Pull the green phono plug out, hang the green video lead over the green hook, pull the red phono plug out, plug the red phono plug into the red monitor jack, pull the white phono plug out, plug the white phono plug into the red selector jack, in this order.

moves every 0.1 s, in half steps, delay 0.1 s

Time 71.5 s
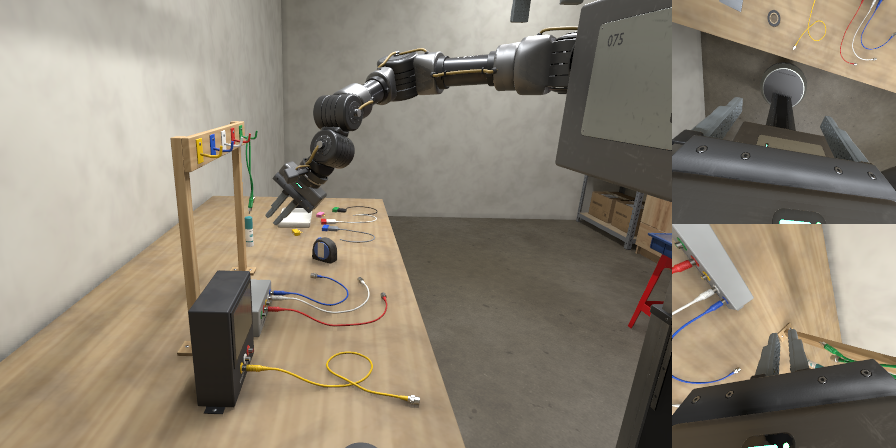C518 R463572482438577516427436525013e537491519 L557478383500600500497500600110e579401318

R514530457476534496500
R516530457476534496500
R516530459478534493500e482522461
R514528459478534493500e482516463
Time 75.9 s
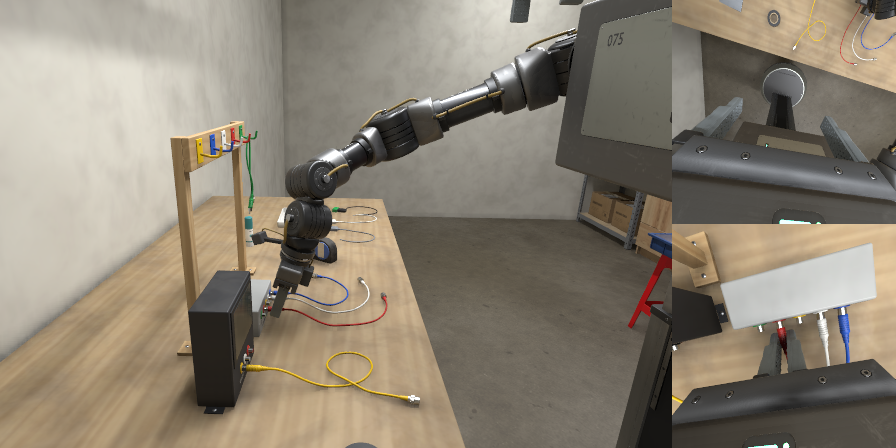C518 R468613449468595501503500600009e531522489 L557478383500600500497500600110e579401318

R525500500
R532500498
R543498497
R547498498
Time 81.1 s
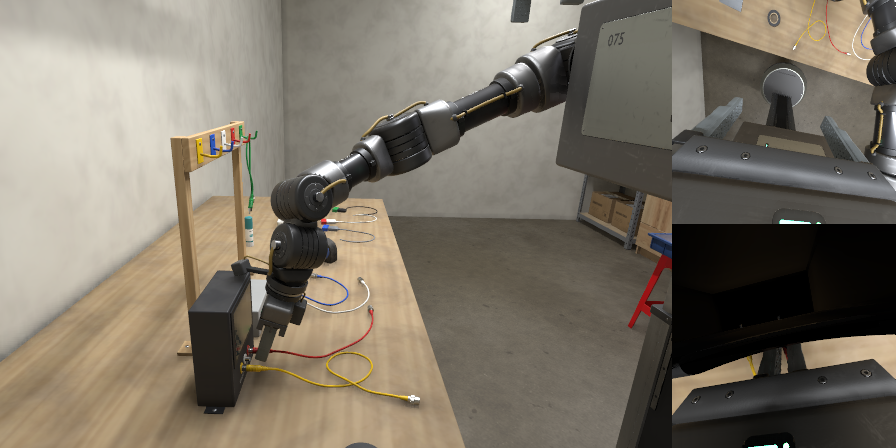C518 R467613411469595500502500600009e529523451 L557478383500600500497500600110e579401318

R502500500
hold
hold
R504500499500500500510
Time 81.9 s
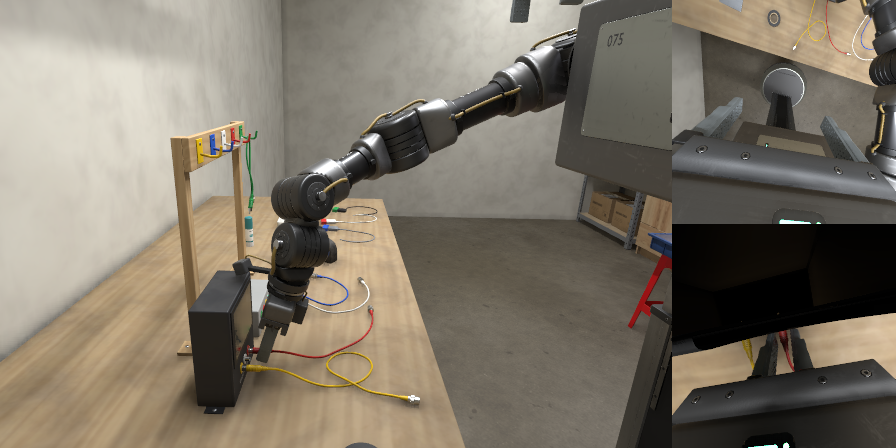C518 R468612411469595500502500600014e528522453 L557478382500600500497500600110e579401318

R524450529
R521456557501502498500
R512472588501502496500
R505488608
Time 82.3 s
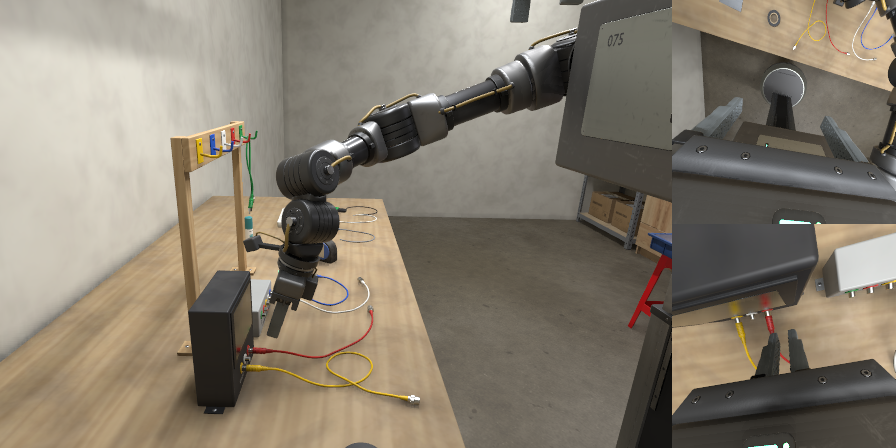C518 R472603418469595501502500600013e526520464 L557478382500600500497500600110e579401318

R501494615499500496500e508490603
R503494615499500494500e511484598
R503494615
R501494609501500496500
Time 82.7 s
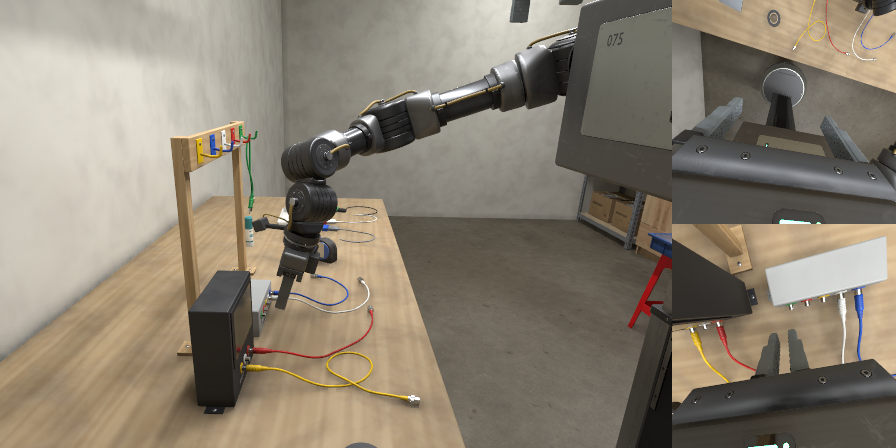C518 R473602441472596500502501600013e528518484 L557478383500600500497500600110e579401318

R499498601
R498506581
R497518552500500498500
R494522524
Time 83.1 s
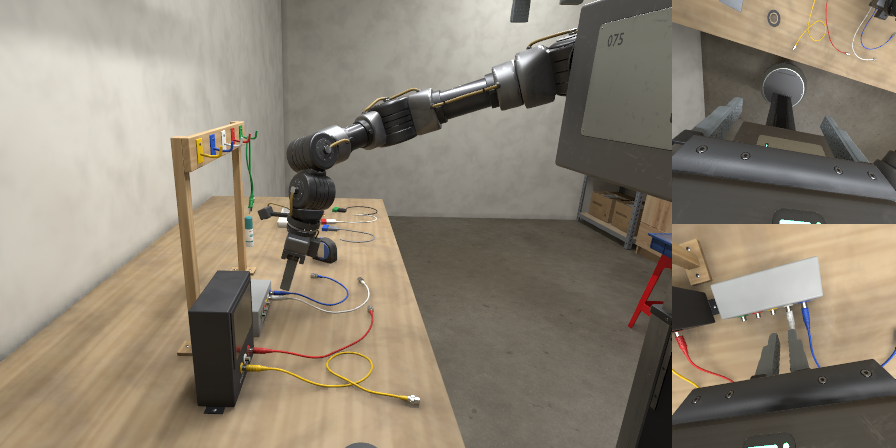C518 R473602459473596500502500600013e532516499 L557478383500600500497500600110e579401318

R494518508
R496512501
R500506500
R500504500
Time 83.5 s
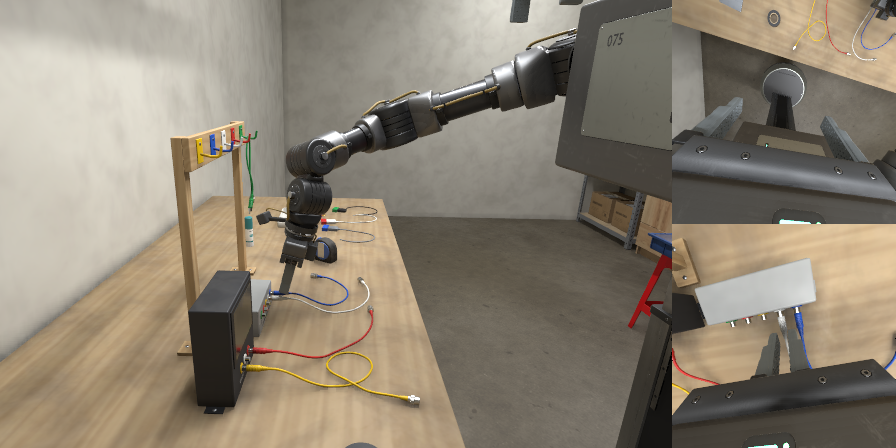C518 R471605461474597500502500600013e532518500 L557478382500600500497500600110e579401318

hold
hold
hold
hold
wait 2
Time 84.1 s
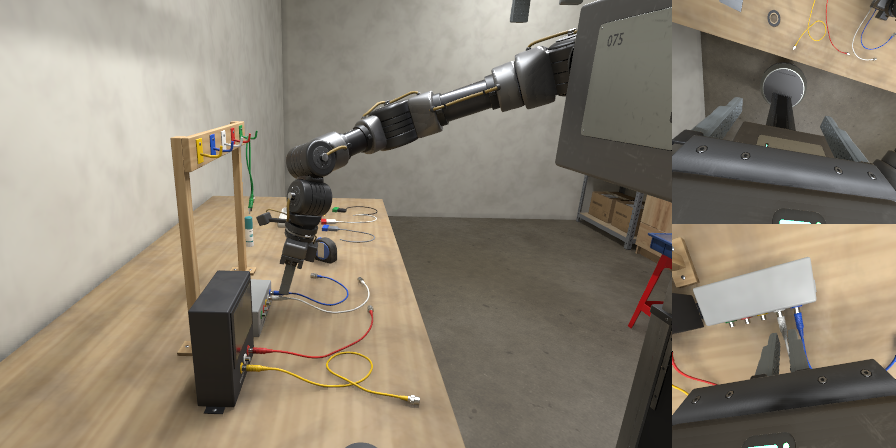C518 R471606461474597500502500600013e533518499 L557478382500600500497500600110e579401318

R500500500
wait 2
R494510500
R487520499
R487526499
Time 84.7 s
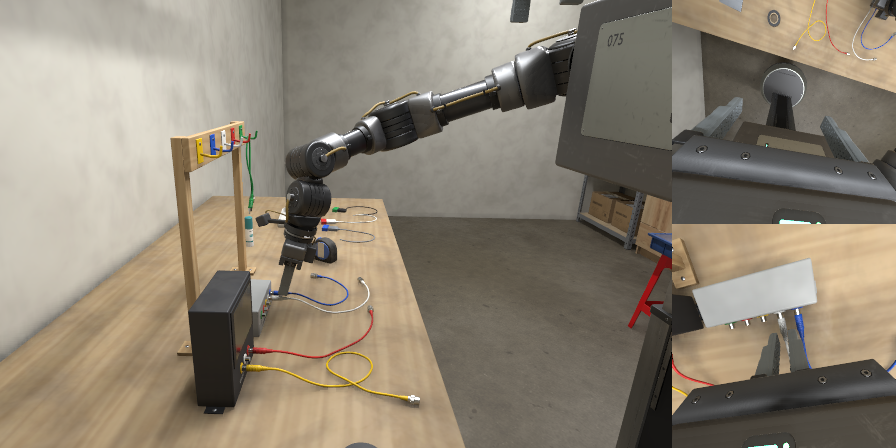C518 R471607461474597500502500600013e532518499 L557478383500600500497500600110e579401318

R490524501
R492524500
R494522501
hold
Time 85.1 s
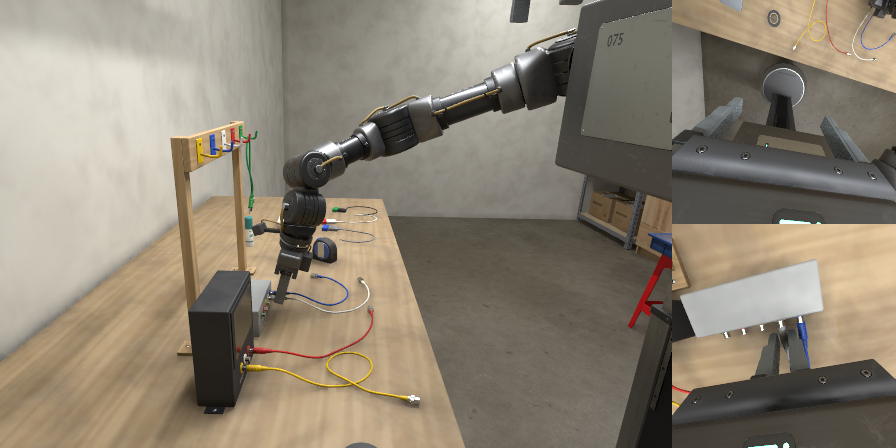C518 R468612461474597500502500600013e532521495 L557478383500600500497500600110e579401318

R500504500
hold
R500500500500500500487
hold
hold
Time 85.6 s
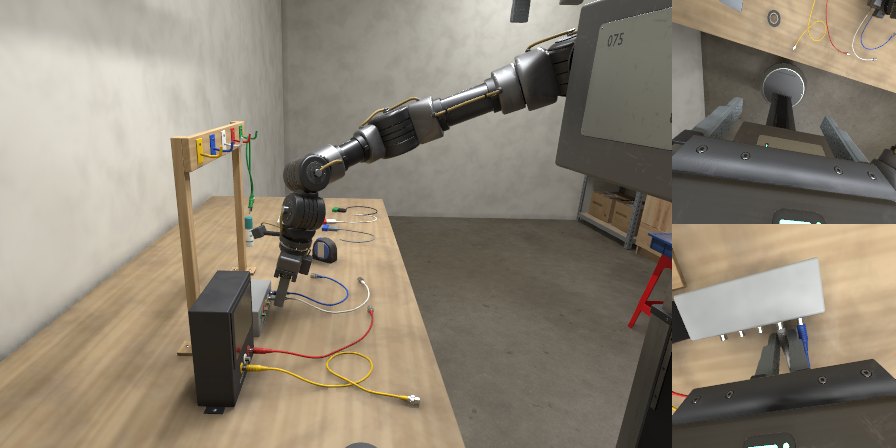C518 R468613461474597500502500600011e532522494 L557478383500600500497500600110e579401318

hold
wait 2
R508498500
R516498498
R524498498
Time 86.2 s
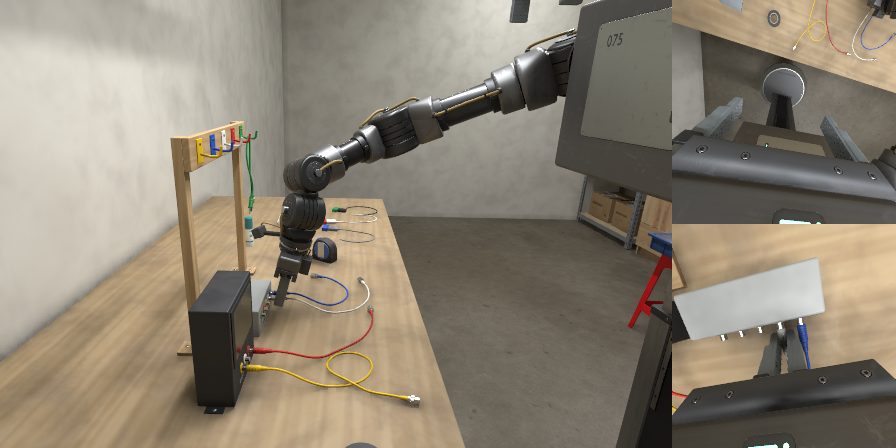C518 R468613461474596500502500600009e532522495 L557478383500600500497500600110e579401318

R532498498
R543498497e507498521
R547498496
R527498499
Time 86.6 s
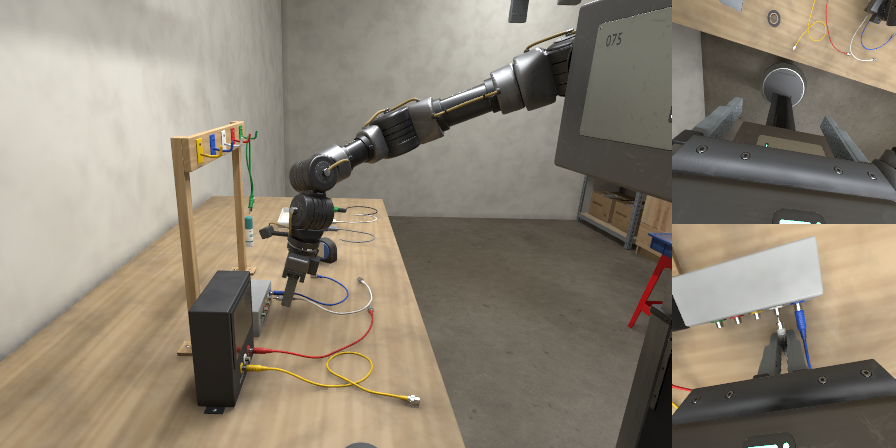C518 R474613461474596500502500600009e534522498 L557478383500600500497500600110e579401318

hold
R498504500
hold
hold
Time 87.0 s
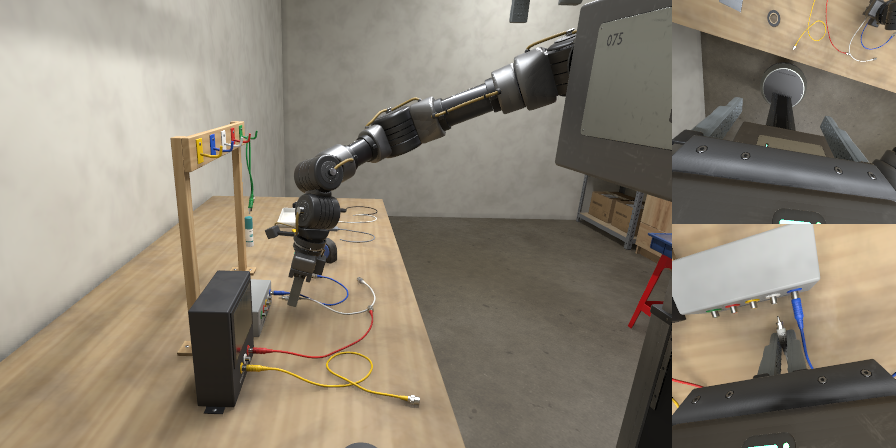C518 R476613461474597500502500600009e535522500 L557478383500600500497500600110e579401318

hold
hold
R502500500
hold
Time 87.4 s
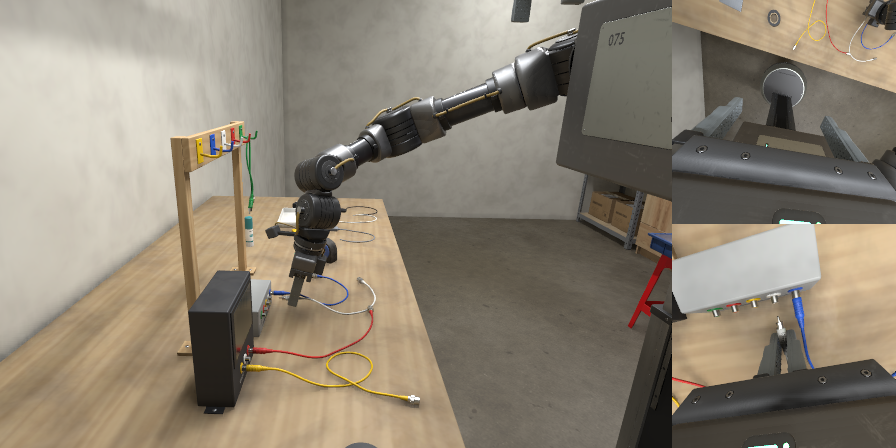C518 R476613461474597500502500600009e535522500 L558478382500600500497500600110e579401318

hold
hold
hold
R500498485
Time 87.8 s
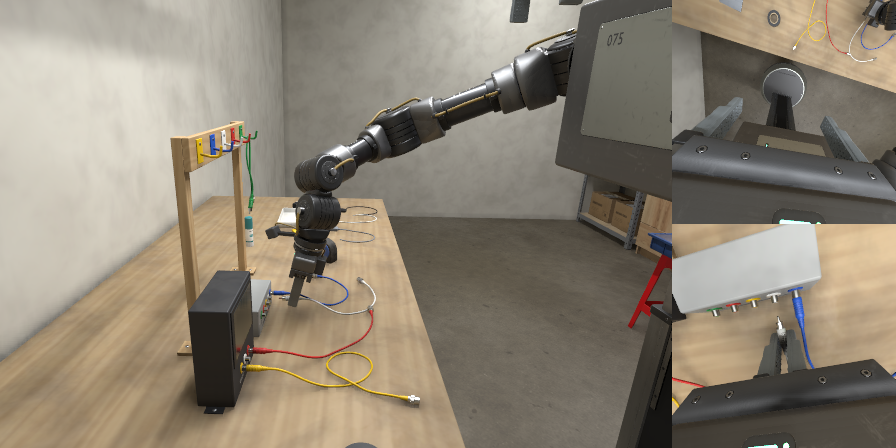C518 R476613461474597500502500600009e535522500 L557478383500600500497500600110e579401318

R498500468
R497502449
R496502443
R494500454
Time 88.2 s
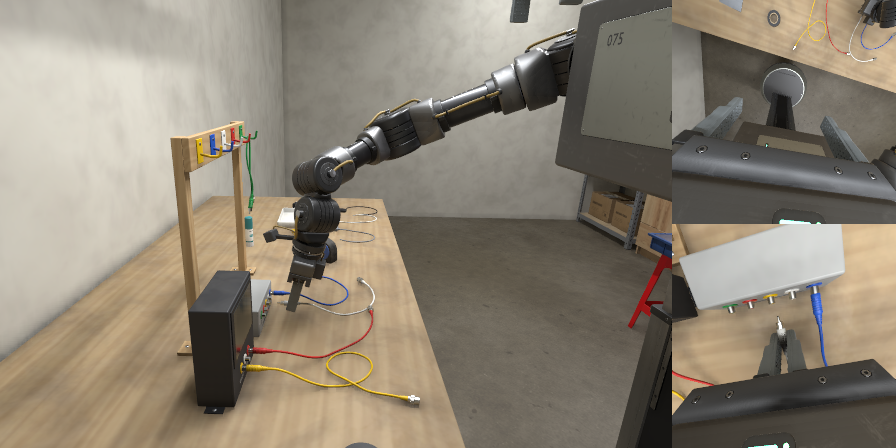C518 R476613454474597500502501600009e533523496 L557478383500600500497500600110e579401318

R493498471
R490498486500500498500
R490500494
hold
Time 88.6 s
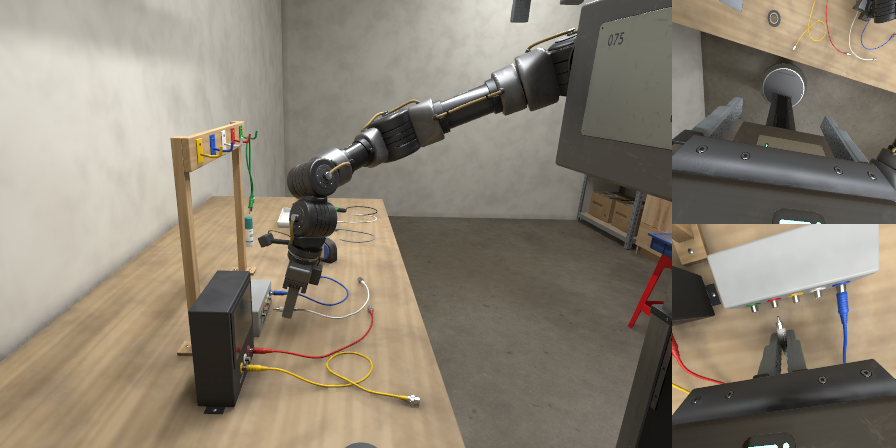C518 R474613449475597500502500600009e531523490 L557478382500600500497500600110e579401318

R496500501
hold
hold
hold
hold
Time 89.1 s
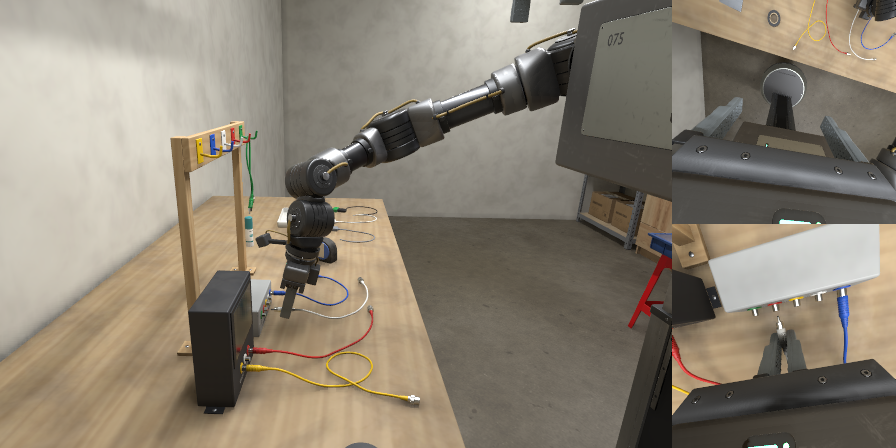C518 R473613449475597500502500600009e531523489 L557478383500600500497500600110e579401318

hold
R498500499
hold
hold
R500500500
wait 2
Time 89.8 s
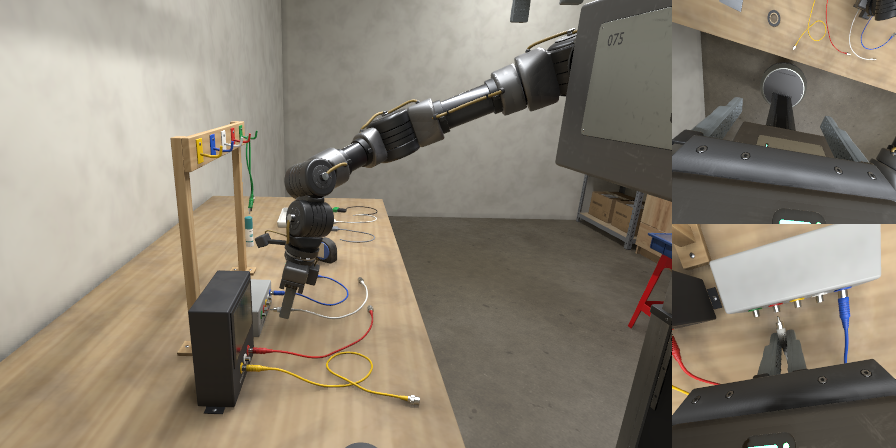C518 R473613449475597500502501600009e531523488 L557478383500600500497500600110e579401318

hold
R492500500
R486500502
R480498501
R478498502500500502500
R473502501
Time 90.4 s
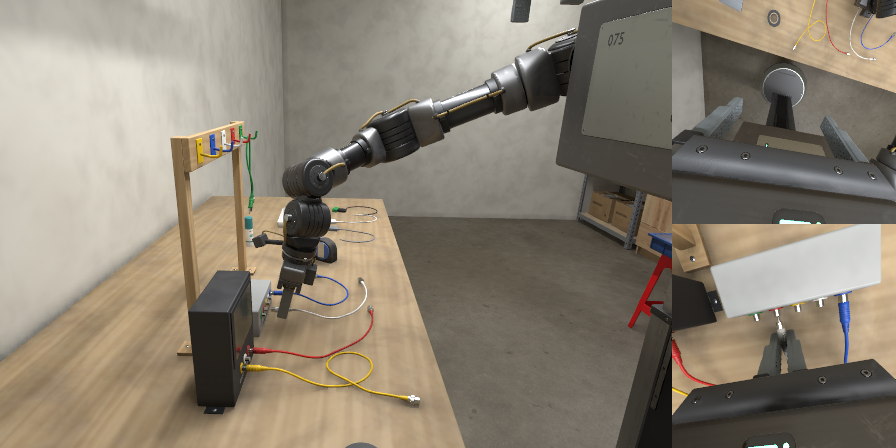C518 R471613449475597500502500600009e530523487 L558478383500600500497500600110e579401318

R478502502501502504500
R475502500
R471502501
hold
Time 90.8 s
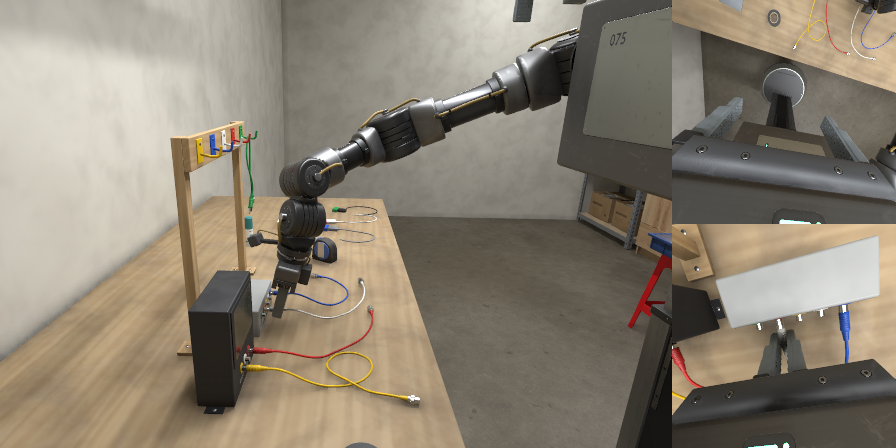C518 R469613449475597501503500600009e530523484 L558478382500600500497500600110e579401318

R479502499501500504500
R492502500500500502500
R502500500
R504500499
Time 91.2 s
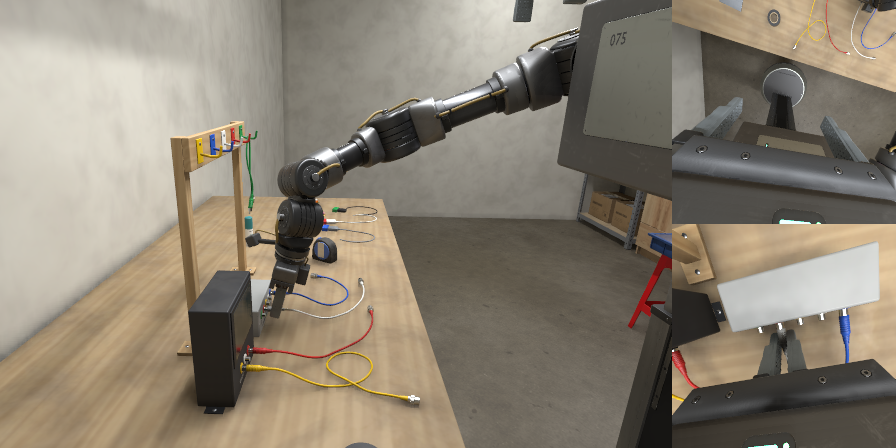C518 R468613449475597501503500600009e529523483 L558478383500600500497500600110e579401318

hold
R504500499
hold
hold
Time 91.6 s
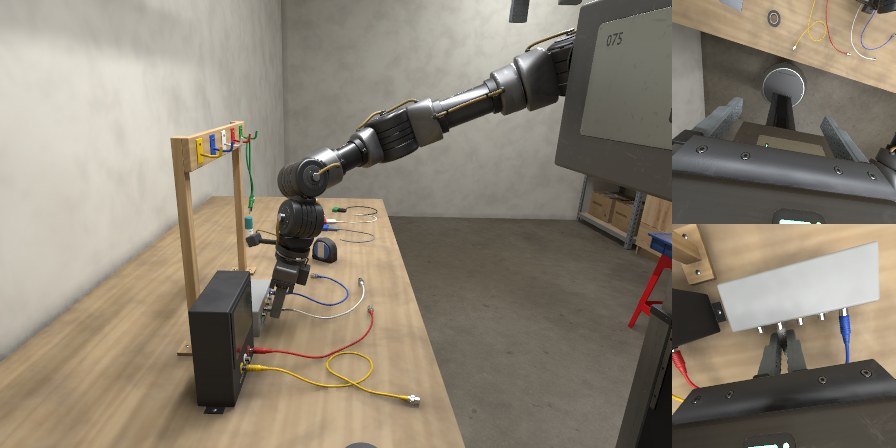C518 R468613449474597501503500600009e530523485 L557478383500600500497500600110e579401318

R504500499500500498510
R504500499500500498504
R506490499500500500521
R512474499
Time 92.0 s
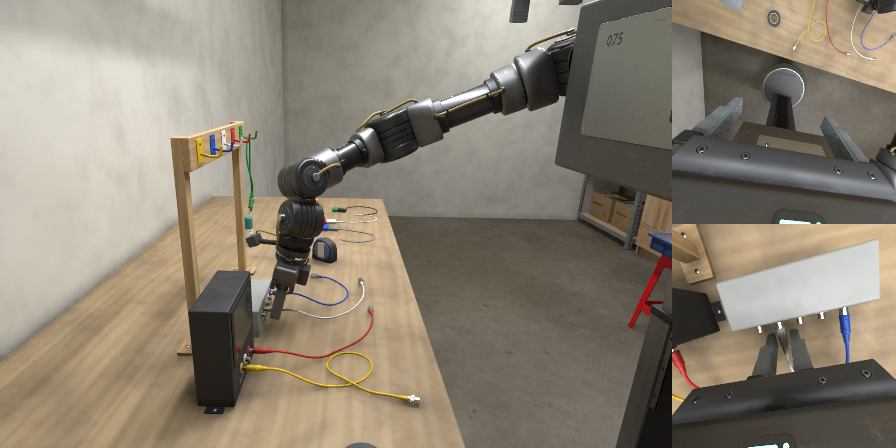C518 R468613449475597501503500600019e530523484 L557478383500600500497500600110e579401318

R520456505e499474537
R531442517
R539434529500500498500
R544432542
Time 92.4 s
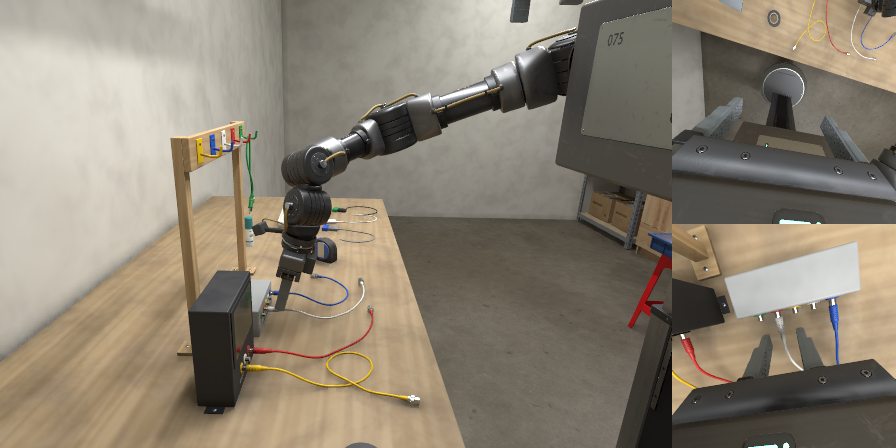C518 R472606450474597501503500600035e530519491 L557478382500600500497500600110e579401318

R541444545
R530460536
R518476522
R509486512
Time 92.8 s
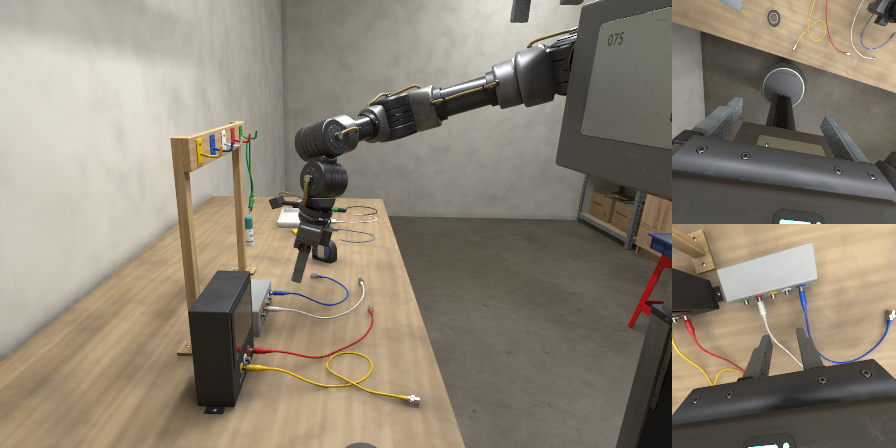C518 R480594458474597501503500600035e533514504 L557478383500600500497500600110e579401318

R506492507
R503496505
R503498503
R502498501
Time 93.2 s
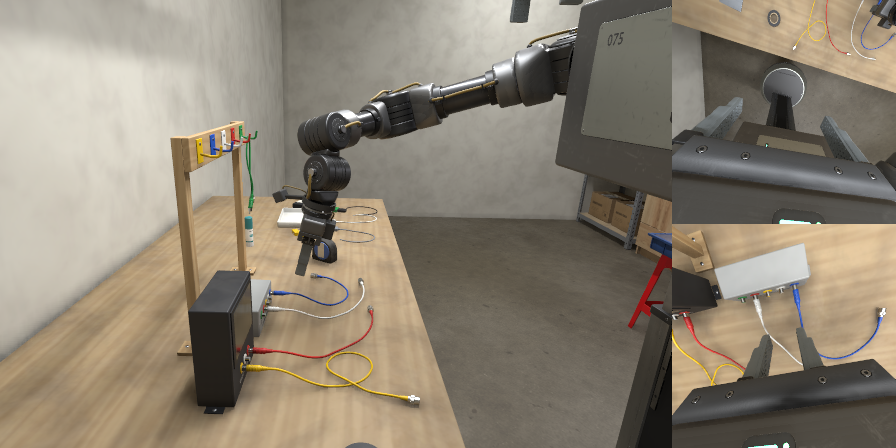C518 R481592459475597501503500600035e534513506 L557478382500600500497500600110e579401318

hold
hold
hold
hold
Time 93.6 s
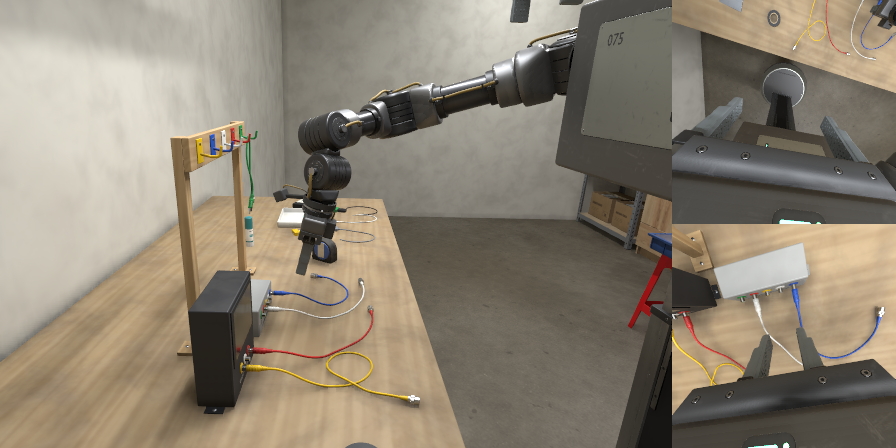C518 R481592460475597501503500600035e534513507 L557478383500600500497500600110e579401318

hold
hold
hold
hold
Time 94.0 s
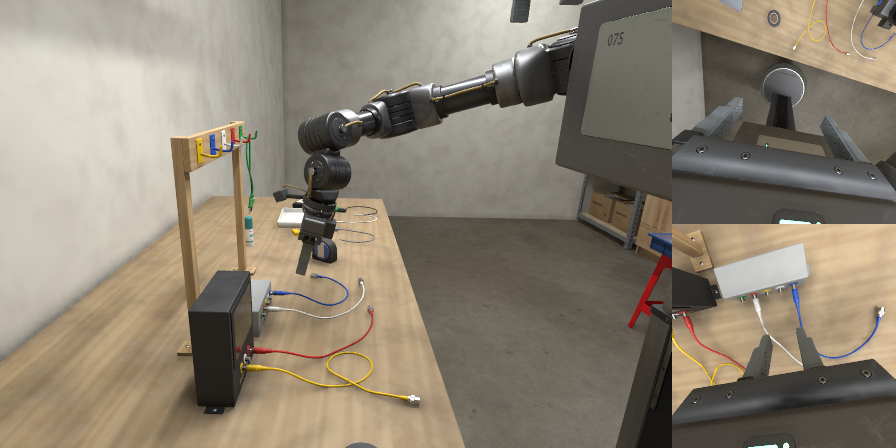C518 R481592460475597501503500600035e534513506 L557478383500600500497500600110e579401318

hold
hold
hold
hold
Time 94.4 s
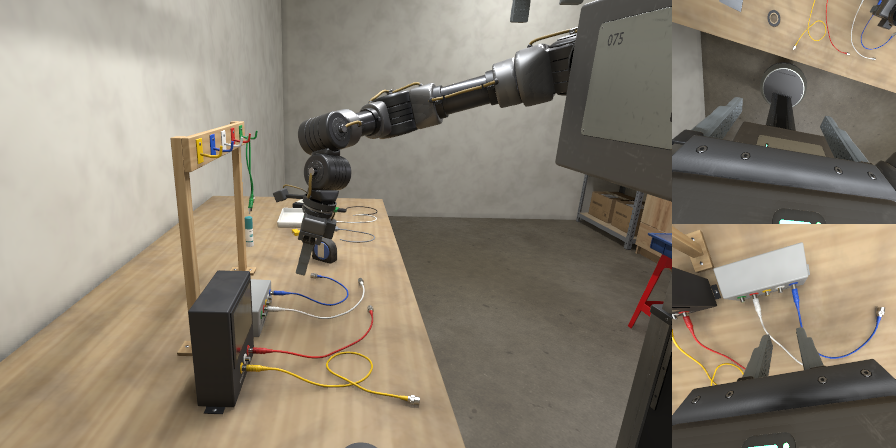C518 R481592460475597501503500600035e534513506 L557478383500600500497500600110e579401318

done
